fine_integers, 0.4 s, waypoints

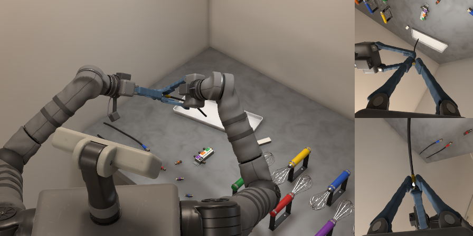R 658 -130 280, 53 65 -54, -77 9 -64, 10. L 647 -98 297, 37 -75 -55, 63 64 -44, 8. Camera -781 -170 1515, 73 0 -68, -3 -100 -4
65799,-12955,27974,-16471,13763,163,995,64678,-9777,29699,6399,22291,-9191,785

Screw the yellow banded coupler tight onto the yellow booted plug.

65782,-12950,27913,-16481,13762,138,0,64702,-9814,29748,16324,14252,-2994,0
